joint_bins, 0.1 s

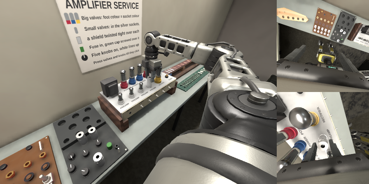R joints 81 80 -75 85 88 -97 113, 408 -507 183, 0 -1 -100, -95 31 0, 41. L joints 165 9 -144 57 162 -115 26, 373 155 578, 0 0 -100, 0 -100 0, 110. Torso joints 486. Base. Head -48 38. Camera 98 -64 498, 53 -59 -61, -74 -67 0

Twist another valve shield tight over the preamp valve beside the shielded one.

132 127 131 128 128 121 123 95 128 128 128 128 128 128 128 255 128 128 128 128 128 128
